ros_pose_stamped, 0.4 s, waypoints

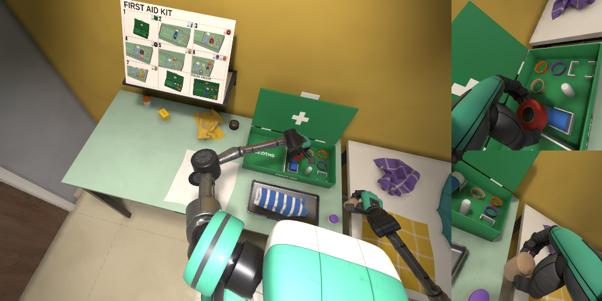R 473 -207 143, 12 1 -99, 99 3 12, 33, tips 15 21 124, 24 70 125, 6 69 125, -10 43 56, -22 42 51. L 591 71 131, 1 0 -100, -88 48 0, 46, tips 15 -15 124, 24 -76 126, 7 -77 125, -10 -42 56, -22 -42 51. Base. Camera -14 181 1019, 45 18 -87, 46 -89 5
right_pose: {position: {x: 0.4728, y: -0.2067, z: 0.1432}, orientation: {x: 0.694, y: 0.718, z: 0.045, w: 0.039}}
right_gripper: {position: 0.0327}
right_thumb: {thumb_x: 0.0155, thumb_y: 0.0214, thumb_z: 0.1242}
right_index: {index_x: 0.0240, index_y: 0.0696, index_z: 0.1250}
right_middle: {middle_x: 0.0064, middle_y: 0.0686, middle_z: 0.1252}
right_ring: {ring_x: -0.0098, ring_y: 0.0435, ring_z: 0.0555}
right_little: {little_x: -0.0220, little_y: 0.0417, little_z: 0.0510}
left_pose: {position: {x: 0.5911, y: 0.0715, z: 0.1306}, orientation: {x: -0.510, y: 0.860, z: 0.000, w: 0.003}}
left_gripper: {position: 0.0464}
left_thumb: {thumb_x: 0.0146, thumb_y: -0.0150, thumb_z: 0.1242}
left_index: {index_x: 0.0236, index_y: -0.0761, index_z: 0.1256}
left_middle: {middle_x: 0.0066, middle_y: -0.0767, middle_z: 0.1252}
left_ring: {ring_x: -0.0097, ring_y: -0.0424, ring_z: 0.0562}
left_little: {little_x: -0.0219, little_y: -0.0419, little_z: 0.0512}
base: {forward: 0.0000, left: 0.0000, turn_left: 0.000}

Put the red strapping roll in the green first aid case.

right_pose: {position: {x: 0.4728, y: -0.2068, z: 0.1432}, orientation: {x: 0.694, y: 0.718, z: 0.045, w: 0.038}}
right_gripper: {position: 0.0182}
right_thumb: {thumb_x: 0.0174, thumb_y: 0.0415, thumb_z: 0.1191}
right_index: {index_x: 0.0226, index_y: 0.0592, index_z: 0.1224}
right_middle: {middle_x: 0.0061, middle_y: 0.0596, middle_z: 0.1223}
right_ring: {ring_x: -0.0103, ring_y: 0.0431, ring_z: 0.0555}
right_little: {little_x: -0.0214, little_y: 0.0409, little_z: 0.0513}
left_pose: {position: {x: 0.5956, y: -0.0188, z: 0.1136}, orientation: {x: -0.458, y: 0.889, z: -0.002, w: 0.002}}
left_gripper: {position: 0.0319}
left_thumb: {thumb_x: 0.0162, thumb_y: -0.0328, thumb_z: 0.1213}
left_index: {index_x: 0.0225, index_y: -0.0665, index_z: 0.1243}
left_middle: {middle_x: 0.0056, middle_y: -0.0677, middle_z: 0.1222}
left_ring: {ring_x: -0.0107, ring_y: -0.0434, ring_z: 0.0552}
left_little: {little_x: -0.0213, little_y: -0.0412, little_z: 0.0520}
